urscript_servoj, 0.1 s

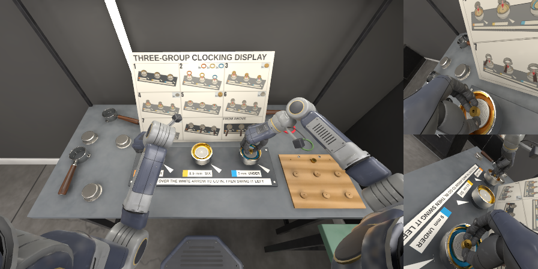R joints 54 60 -83 76 94 -78 -77, 473 -203 66, 0 -1 -100, -4 100 -1, 11, tips 15 34 124, 24 61 125, 6 58 124, -10 40 63, -21 39 57. L joints -13 16 -5 99 -34 -100 62, 473 200 65, 0 0 -100, -57 -82 0, 15, tips 14 -29 124, 24 -60 125, 6 -57 125, -10 -40 66, -21 -39 60. Torso joints 663. Base. Head 0 53. Camera 109 -1 658, 60 0 -80, 0 -100 0
servoj([0.9511, 1.0442, -1.4539, 1.3272, 1.6476, -1.3694, -1.3353]) # right
rq_move(227) # right
set_thumb([0.015, 0.034, 0.124]) # right
set_index([0.024, 0.061, 0.125]) # right
set_middle([0.006, 0.058, 0.124]) # right
set_ring([-0.010, 0.040, 0.063]) # right
set_little([-0.021, 0.039, 0.057]) # right
servoj([-0.2255, 0.2751, -0.0787, 1.7229, -0.6012, -1.7448, 1.0892]) # left
rq_move(216) # left
set_thumb([0.014, -0.029, 0.124]) # left
set_index([0.024, -0.060, 0.125]) # left
set_middle([0.006, -0.057, 0.125]) # left
set_ring([-0.010, -0.040, 0.066]) # left
set_little([-0.021, -0.039, 0.060]) # left
set_torso([0.663])
set_base([0.000, 0.000, 0.0000])
set_head([0.0002, 0.9252])

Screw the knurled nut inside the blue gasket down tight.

servoj([1.0960, 0.9773, -1.4993, 1.5125, 1.4741, -1.1882, -0.9377]) # right
rq_move(255) # right
set_thumb([0.016, 0.044, 0.121]) # right
set_index([0.023, 0.056, 0.124]) # right
set_middle([0.006, 0.054, 0.123]) # right
set_ring([-0.010, 0.040, 0.061]) # right
set_little([-0.021, 0.039, 0.055]) # right
servoj([-0.1473, 0.1800, -0.0700, 1.8390, -0.4443, -1.5569, 0.7405]) # left
rq_move(255) # left
set_thumb([0.016, -0.040, 0.122]) # left
set_index([0.023, -0.053, 0.123]) # left
set_middle([0.006, -0.054, 0.123]) # left
set_ring([-0.010, -0.040, 0.063]) # left
set_little([-0.020, -0.039, 0.057]) # left
set_base([0.000, 0.000, -0.0001])
